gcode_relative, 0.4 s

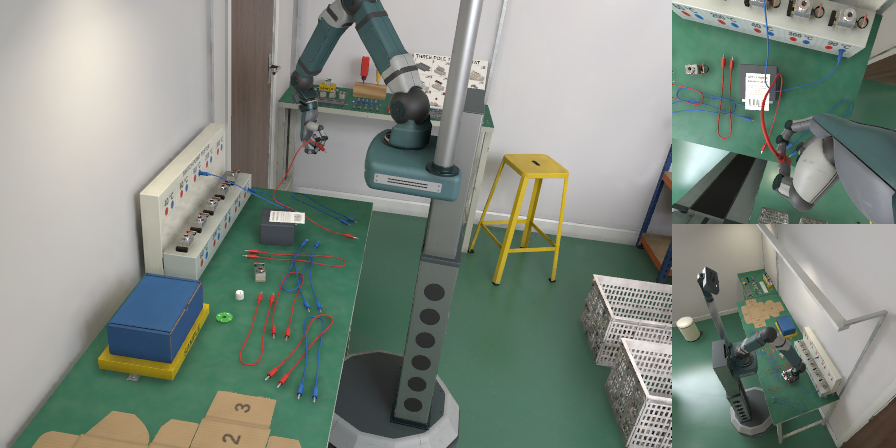R 329 -150 1086, -78 41 -47, 44 -18 -88, 0, tips 15 37 105, 27 55 107, 7 46 62. Base. Camera -49 1718 1824, 15 -87 -47, -97 -21 8

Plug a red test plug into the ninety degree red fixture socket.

G91 G1 X14.7 Y-17.3 Z44.4 A1.3 B-12.1 C27.4 S0.0
M100 (thumb) 1.4 0.0 -0.2
M100 (middle) 0.0 -1.0 0.8
